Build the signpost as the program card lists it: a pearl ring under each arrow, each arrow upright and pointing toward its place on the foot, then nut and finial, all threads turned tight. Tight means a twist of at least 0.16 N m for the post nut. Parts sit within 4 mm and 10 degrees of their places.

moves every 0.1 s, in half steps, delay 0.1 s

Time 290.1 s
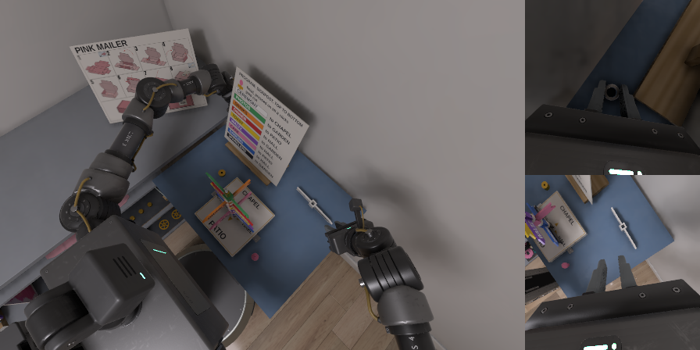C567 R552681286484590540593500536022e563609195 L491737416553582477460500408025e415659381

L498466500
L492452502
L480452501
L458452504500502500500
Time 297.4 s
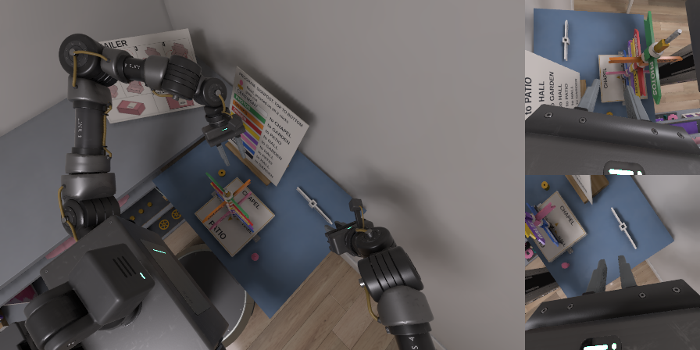C567 R552681286484590540593500536022e563609195 L482676340528581449412500452044e397618375

L523524559
L516516541
L507508520
hold
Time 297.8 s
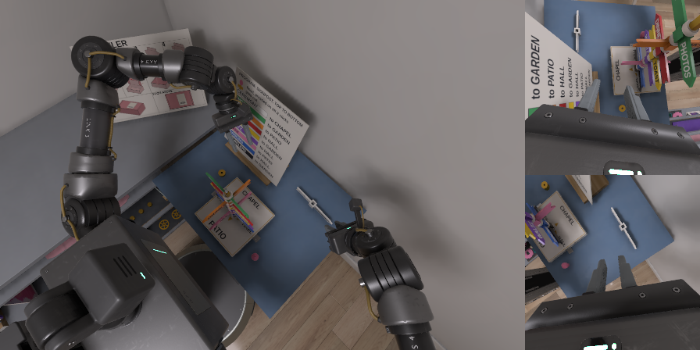C567 R552681286484590540593500536022e563609195 L486681351528581449412500452044e401619375

hold
hold
hold
B499500504
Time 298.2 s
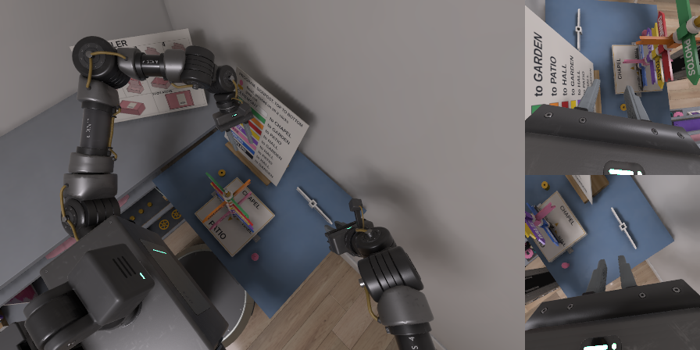C567 R552681286484590540593500536022e563609195 L486681352528581449412500452044e401619375

B495500516
B490500533
R496498502 L496498502 B485499550
L492498502 B482499564
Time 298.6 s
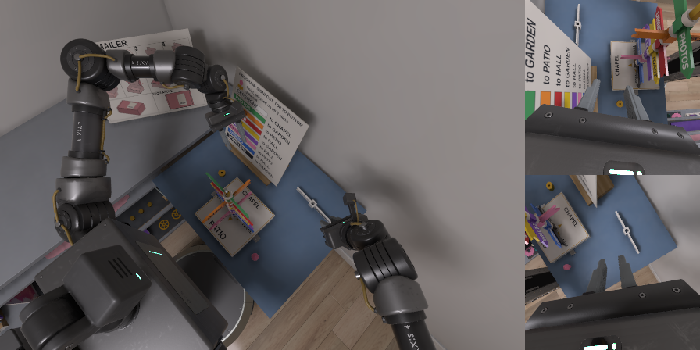C567 R545681293481590539590500543022e563609203 L475681354532582452416500445044e387619370

R494498502 B479499572
R496498502 B478498573
B479498571
B481499565
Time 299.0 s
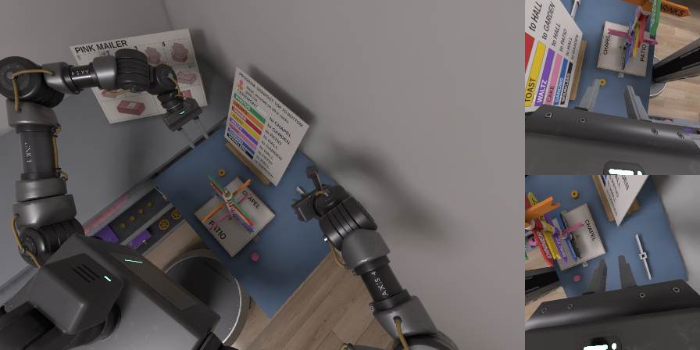C567 R523681310474590534579500561022e559609226 L441681355541581459429500429044e353619353

B485499551
R504502498 L504500502500500502500 B489499536
B494500519
R506502498 L506500500
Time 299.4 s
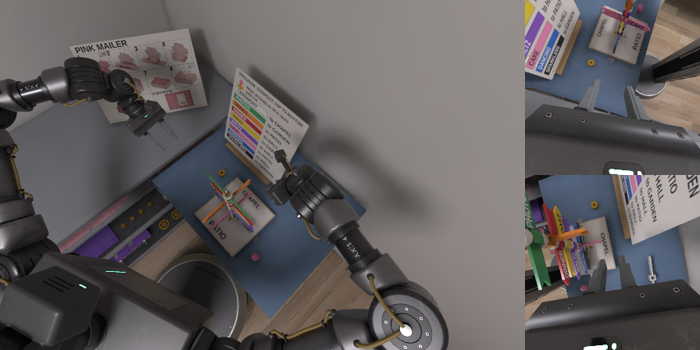C567 R509681317470590531572500569022e556609238 L424680352545582464438500422044e337619341

hold
hold
hold
hold
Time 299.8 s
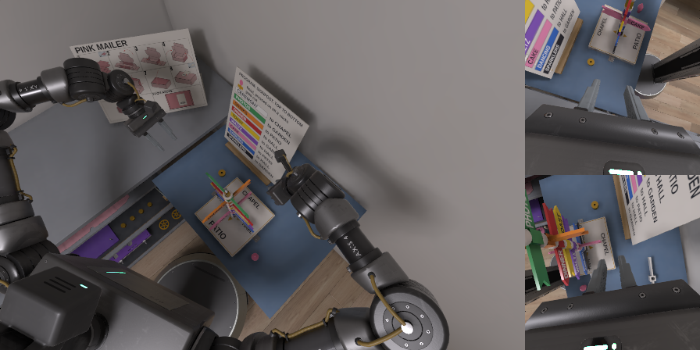C567 R510681317470590531572500569022e556609238 L425681352545582464438500422044e337619341

R516514499502502502503
R534532500506502504506
R552552501510502509500
R558562503511502511504
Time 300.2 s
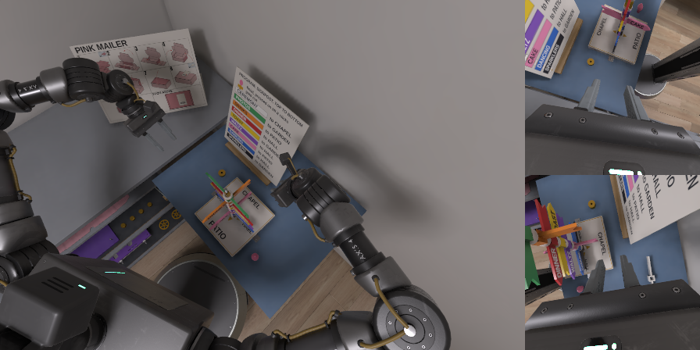C567 R516687317468588534573500569028e561615235 L424681352545582464438500422044e337619341

R564572503511502511500
R566576505513502511504
R568580506513502511500 L498500500
R570580506513504511504e532582472
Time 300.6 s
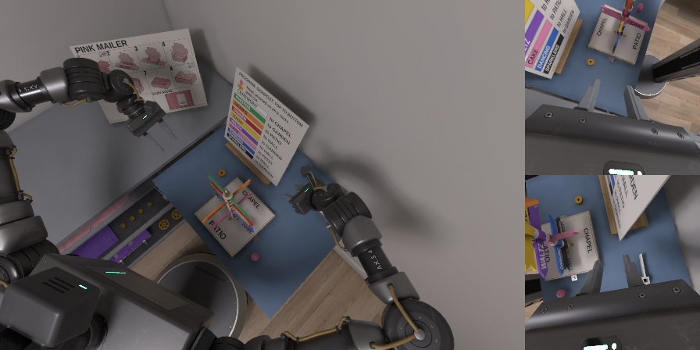C567 R529703318461582542574500568036e569630228 L424681352545582464438500422044e337619341

R570576506513504511500
R570578504513504513504
R564570503513502511500
R556564503512502509500
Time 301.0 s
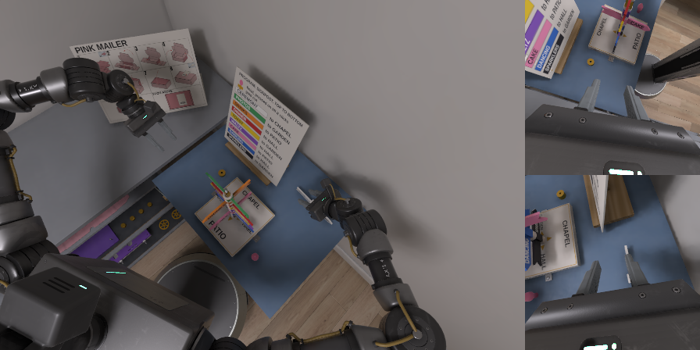C567 R543718320456575550575500566044e573645224 L424681352545582464438500422044e337619341

R544548504510502507500
R530534502506502504500
R516518501
hold
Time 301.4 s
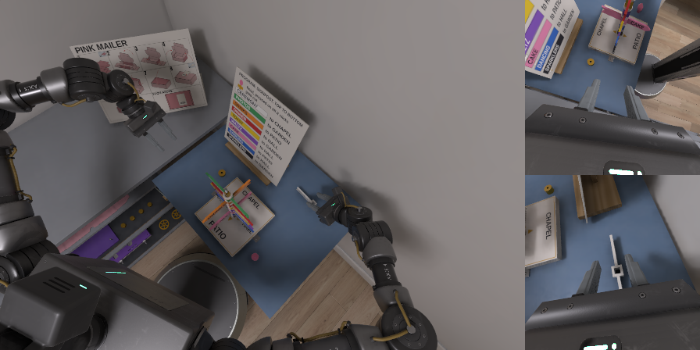C567 R550726320454571553576500565044e574651223 L425681352545582464438500422044e337619341

hold
hold
hold
R500514500
R500528500
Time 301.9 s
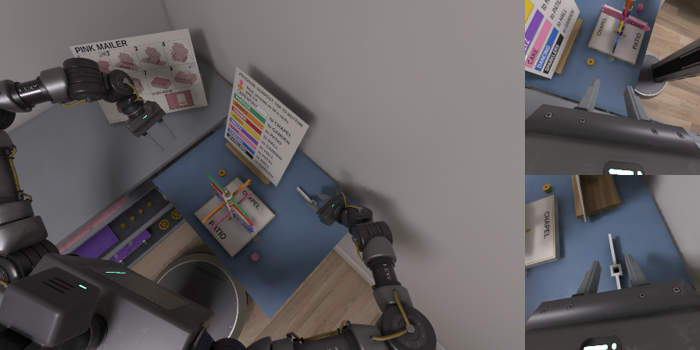C567 R550727320454571554576500565044e574651224 L424681352545582464438500422044e337619341

R500538500
R500540500
R500538500
R500532500
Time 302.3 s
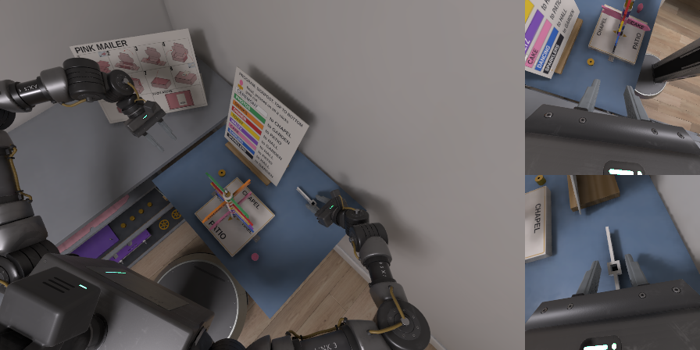C567 R550735320454571553576500565044e574656226 L424681352545582464438500422044e337619341

R500518500
R500506500502500500500
hold
hold
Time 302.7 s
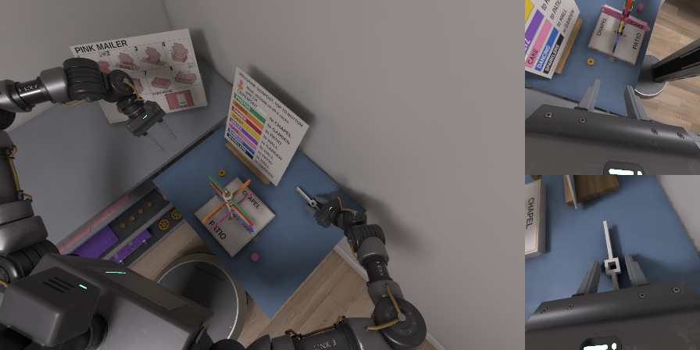C567 R550737320454570554576500565044e574657226 L424681352545582464438500422044e337619341

hold
R500500500500500500460
R500500500500500500460
R500500500500500500460
R500500500500500500464
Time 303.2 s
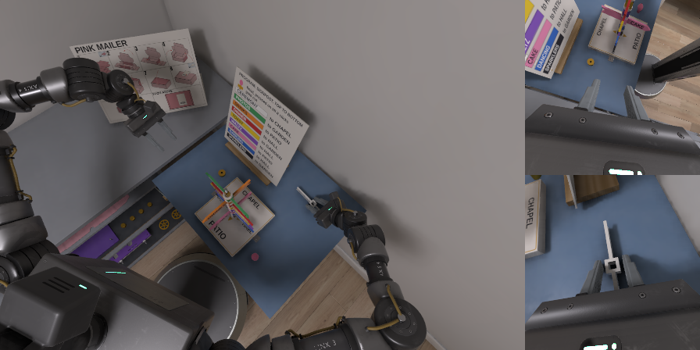C567 R550737320454570554576500565023e574657226 L424681352545582464438500422044e337619341

hold
hold
R500490500
R500472500
R496454498500498500500
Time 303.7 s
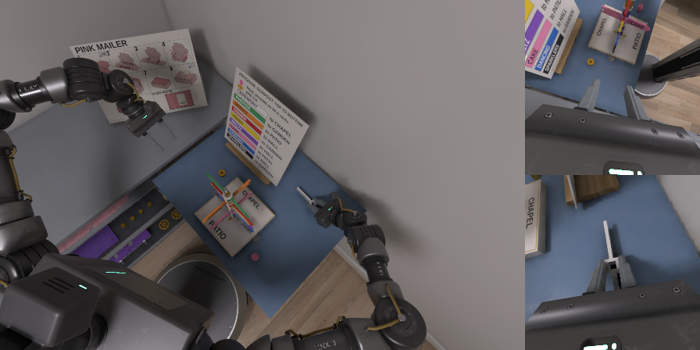C567 R550736320454570554576500565022e574656225 L425681352545582464438500422044e337619341

R492446498500494500500
R480440497500486500500e496462504
R466432498500478500500
R452424495500470500500
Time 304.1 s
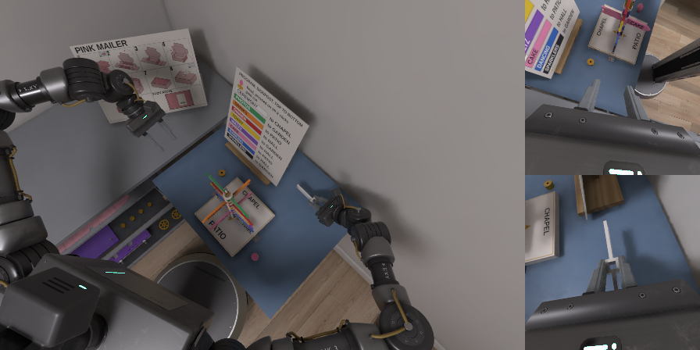C567 R548725320450570551571499570022e574649225 L425681352545582464438500422044e337619341

R444418493498462500500
R440416493498458500500
R440418493500458500500
R440424493500460500500
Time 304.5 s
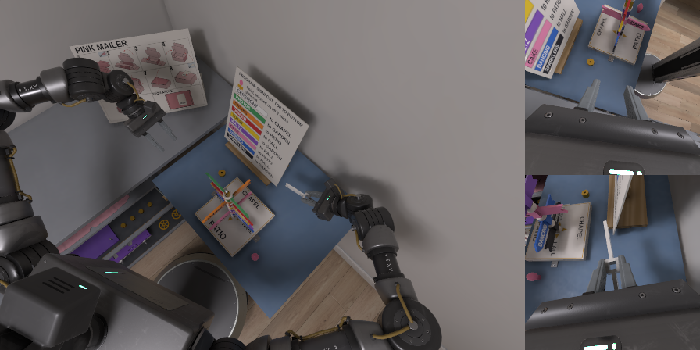C567 R537708318439571536551500586022e571638230 L424681352545582464438500422044e337619341

R442426491500460502500
R442428491500460502500
R442430491500458500500
R442434491500458500500
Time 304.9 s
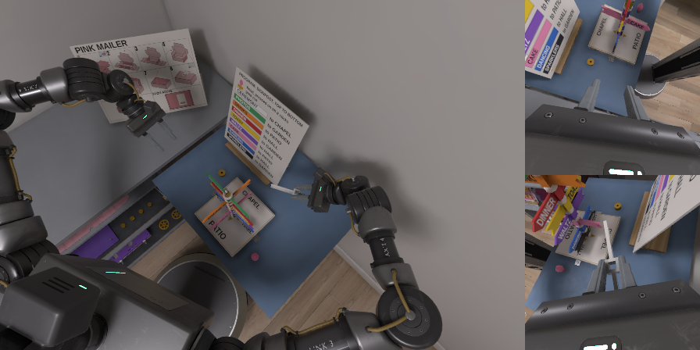C567 R525693316431570518524499597022e565628238 L425681352545582464438500422044e337619341

R444436491500460500500
R444438491500460500500
R446440491500460500500
R444444491498460500500
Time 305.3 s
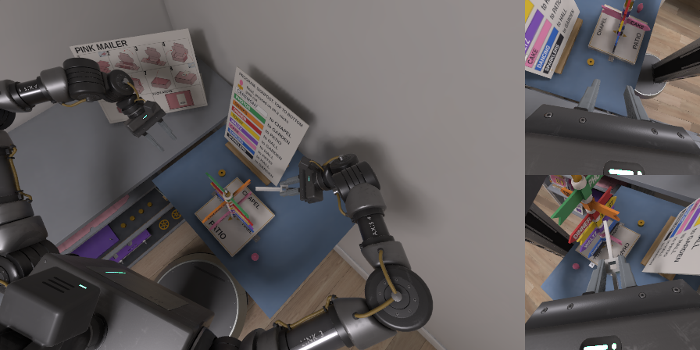C567 R513680314429570497495499600022e556617247 L424681352545582464438500422044e337619341

R446446491500460500500
R446450491500460500500
R446452491500460500500
R446454491500460500500
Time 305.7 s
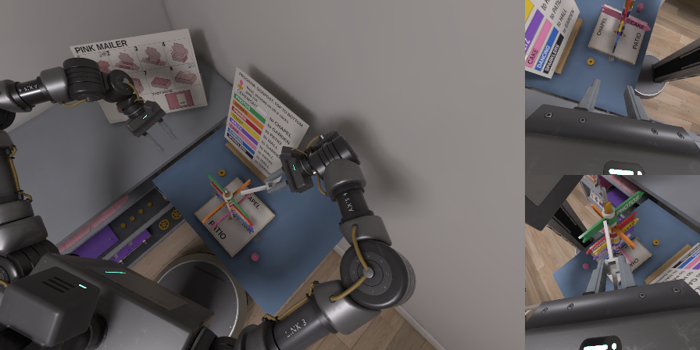C567 R502669313433571477467499594022e542606256 L424681352545582464438500422044e337619341

R448456491500460500500
R450462491500460500500
R454466494500464500500
R460472494500470500500
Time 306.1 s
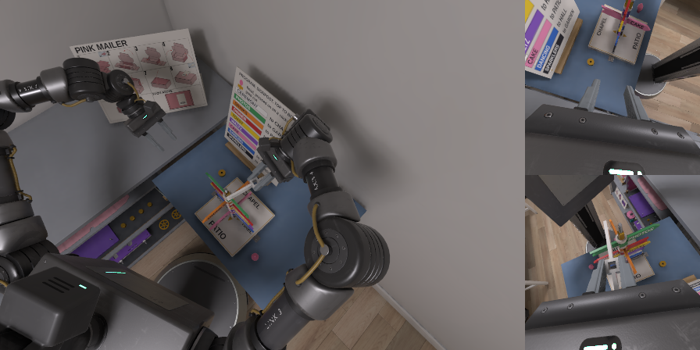C567 R492661311442571459442499581022e527597262 L424681352545582464438500422044e337619341

R470480494500476500500e461484512
R484488497500486500500
R494494498
hold
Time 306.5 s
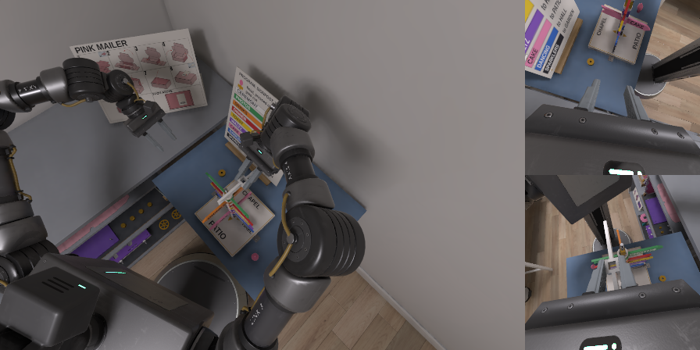C567 R486657310449571452431499572022e521595264 L424681352545582464438500422044e337619341

R500500500500500500500
R500500500
R496500500
R482500495
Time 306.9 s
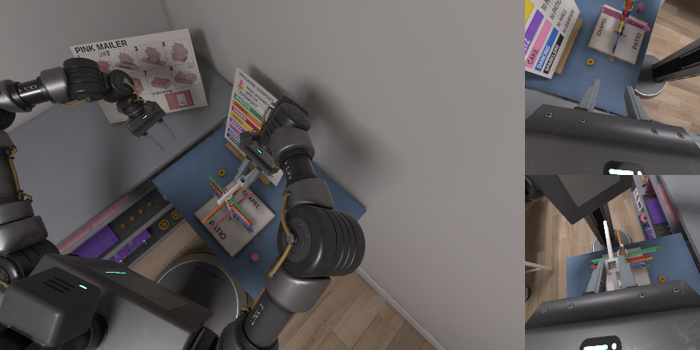C567 R486657310449571451431499572022e521595264 L424681352545582464438500422044e337619341

R466502490
R453502485
R451502485
R461506488
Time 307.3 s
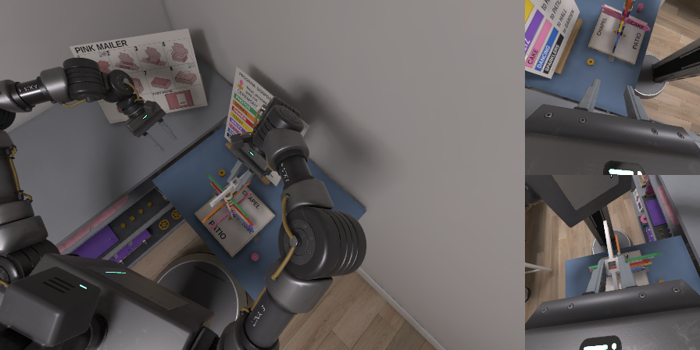C567 R479657308449571451431500572022e522595264 L424681352545582464438500422044e337619341

R474514493
R488522495
R496524498
R500524500
